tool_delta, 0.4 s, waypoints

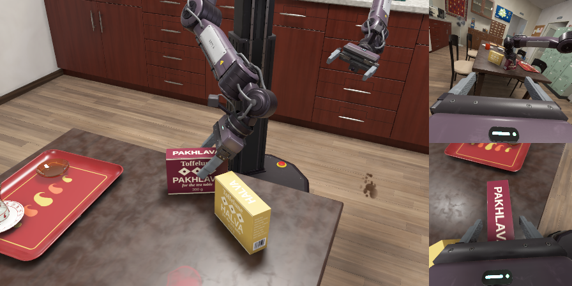R -25 571 828, -64 77 -4, -8 -1 100, 83. L 415 458 1183, -60 7 -79, -79 -21 58, 110. Camera 1401, 1 53 85, 100 -1 0

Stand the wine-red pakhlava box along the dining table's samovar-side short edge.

R500499499500499500490 L500500500500500500500
